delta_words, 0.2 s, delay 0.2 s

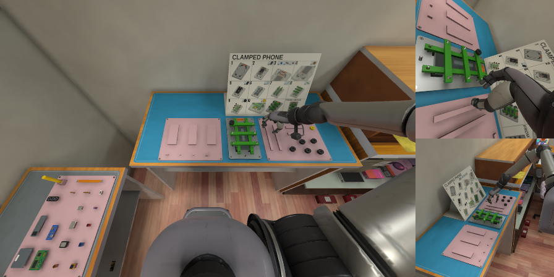R 274 505 356, 0 100 0, -68 0 74, 34, tips 12 16 104, 20 63 106, 5 63 105, -9 34 55. Base. Head 0 59. Camera 602, 0 86 52, 100 0 0

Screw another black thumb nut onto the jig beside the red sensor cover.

R right 104 down 8 near 47 ccw 17t500500500m500500500r500500500 B500500500
